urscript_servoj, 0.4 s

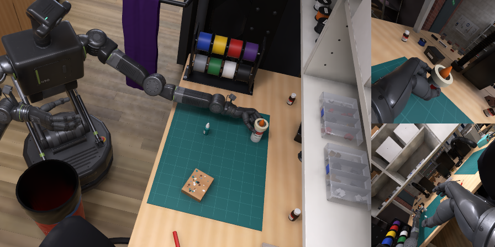R joints 62 30 -17 130 -121 59 -82, 484 -36 1087, 3 100 -4, 100 -3 9, 88, tips 15 -5 124, 21 98 125, 4 98 125, -12 99 122, -28 99 105. L joints 80 27 47 27 -27 -16 72, 756 704 829, 94 6 -32, 7 -100 0, 25, tips 15 -18 124, 15 -73 125, 6 -44 65, -10 -41 58, -21 -40 53. Torso joints 134. Camera 1301 -210 2030, -47 41 -78, 54 83 11
servoj([1.0830, 0.5237, -0.2995, 2.2717, -2.1068, 1.0222, -1.4345]) # right
rq_move(21) # right
set_thumb([0.015, -0.005, 0.124]) # right
set_index([0.021, 0.098, 0.125]) # right
set_middle([0.004, 0.098, 0.125]) # right
set_ring([-0.012, 0.099, 0.122]) # right
set_little([-0.028, 0.099, 0.105]) # right
servoj([1.3993, 0.4670, 0.8180, 0.4632, -0.4712, -0.2778, 1.2647]) # left
rq_move(188) # left
set_thumb([0.015, -0.018, 0.124]) # left
set_index([0.015, -0.073, 0.125]) # left
set_middle([0.006, -0.044, 0.065]) # left
set_ring([-0.010, -0.041, 0.058]) # left
set_little([-0.021, -0.040, 0.053]) # left
set_torso([0.134])

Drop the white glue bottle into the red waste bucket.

servoj([1.0753, 0.5054, -0.3212, 2.2564, -2.1319, 1.0077, -1.4464]) # right
set_little([-0.028, 0.099, 0.106]) # right
servoj([1.3852, 0.4823, 0.7644, 0.4849, -0.2954, -0.3102, 1.1473]) # left
rq_move(228) # left
set_thumb([0.016, -0.036, 0.120]) # left
set_index([0.017, -0.054, 0.121]) # left
set_middle([0.006, -0.045, 0.063]) # left
set_ring([-0.011, -0.042, 0.057]) # left
set_little([-0.021, -0.041, 0.051]) # left
